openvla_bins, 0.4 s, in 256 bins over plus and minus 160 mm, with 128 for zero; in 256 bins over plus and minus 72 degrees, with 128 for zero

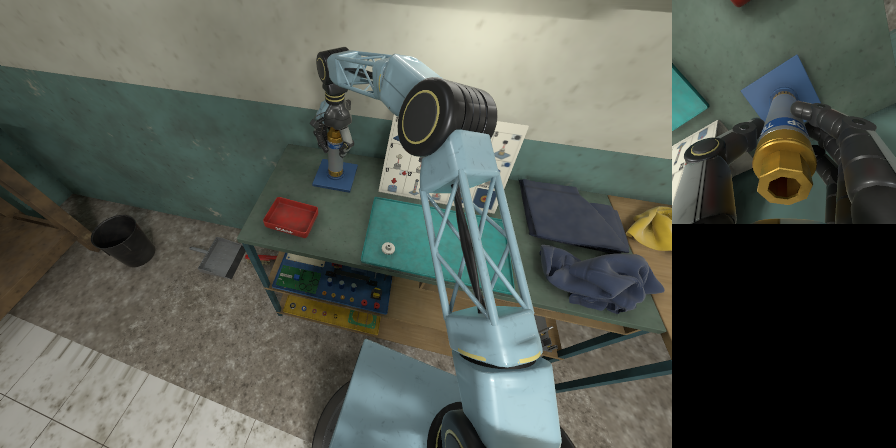R -2 -276 1002, 0 59 81, -68 -59 44, 51, tips 0 -37 176, 30 17 172, 0 37 178, -30 24 175. Camera 792, 0 -59 -81

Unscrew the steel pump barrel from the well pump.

129 127 127 128 89 74 61 128 128 128 128 128 128 128 128 128 128 128 128
